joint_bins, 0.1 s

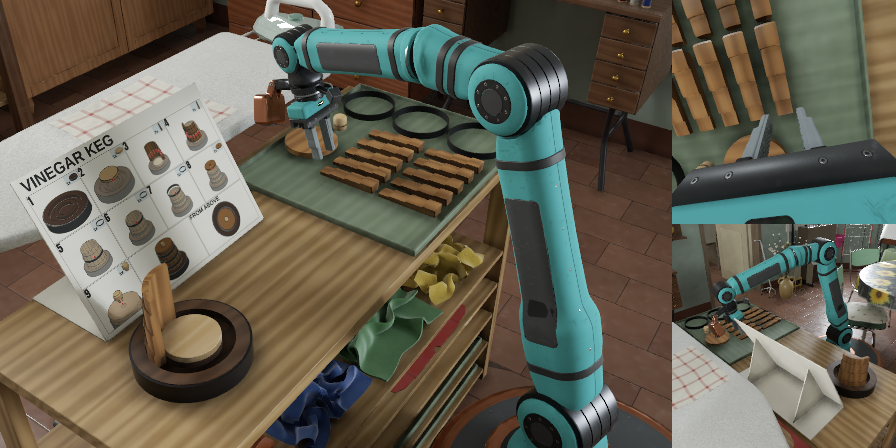R joints 11 16 91 -4 88 -14, 735 -144 65, -27 -2 -96, -6 100 0, 35. Camera -172 965 938, 49 -63 -60, -79 -62 0

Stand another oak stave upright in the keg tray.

128 128 130 128 126 128 82
